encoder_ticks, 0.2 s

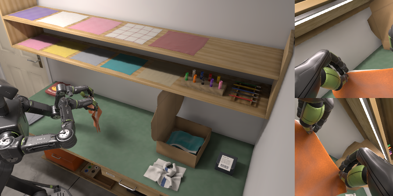R joints 96 17 -85 108 33 -83 70, 543 42 318, 50 -3 -87, 83 32 47, 0, tips 17 44 122, 21 58 125, 4 54 124, -12 52 122, -28 55 109. L joints 46 14 -18 124 -2 -104 36, 547 190 323, 51 -4 -86, -82 -31 -48, 1, tips 15 -43 122, 21 -59 125, 4 -59 125, -13 -54 122, -28 -55 109. Torso joints 441. Base. Camera 430 -1365 1384, 27 77 -58, 94 -33 0
3145,2242,1080,3274,2423,1101,2850,0,17,44,122,21,58,125,4,54,124,-12,52,122,-28,55,109,2571,2202,1848,3459,2021,870,2461,1,15,-43,122,21,-59,125,4,-59,125,-13,-54,122,-28,-55,109,441,0,0,2048

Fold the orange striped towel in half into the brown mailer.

3152,2258,1084,3282,2427,1128,2821,0,17,56,117,21,47,121,5,53,123,-12,53,122,-28,54,109,2582,2194,1835,3470,1986,846,2477,0,18,-54,117,20,-49,121,4,-54,123,-13,-54,122,-28,-55,109,441,0,0,2048
